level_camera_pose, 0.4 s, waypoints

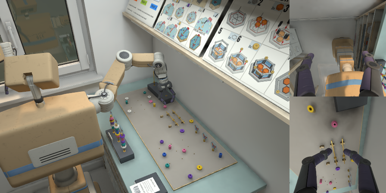R 107 899 1273, 18 98 -9, 96 -15 24, 30, tips 0 -24 146, 0 23 147. L -734 681 1149, 0 100 0, 91 0 42, 126, tips 0 75 146, 0 -74 147. Base. Camera 1001, -3 56 83, 100 5 0
R527725568518598491596485524030t500500500i500500500 L317670537500600500591500542126t500500500i500500500 B500500500

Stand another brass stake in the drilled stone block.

R531732549537583457590479537031i500501500
